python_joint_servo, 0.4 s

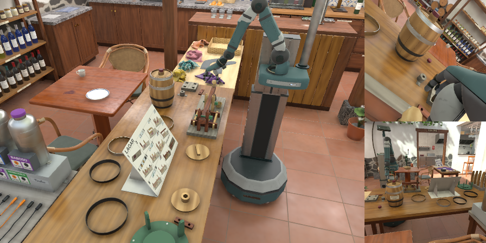R joints 95 25 136 -19 0, 34 -439 180, 0 0 -100, -10 -100 0, 54, tips 9 -2 123, 15 90 126, 6 43 74. Torso joints 758. Base. Camera 1801 -205 1049, -79 -20 -57, -25 97 0
arm.servo_j([1.665, 0.440, 2.380, -0.324, 0.003])
arm.gripper.move(0.054)
arm.move_thumb(0.009, -0.002, 0.123)
arm.move_index(0.015, 0.090, 0.126)
arm.move_middle(0.006, 0.043, 0.074)
torso.move(0.758)
base.move(0.000, 0.000, 0.000)

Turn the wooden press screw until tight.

arm.servo_j([1.624, 0.458, 2.341, -0.303, 0.004])
arm.gripper.move(0.039)
arm.move_thumb(0.017, 0.003, 0.124)
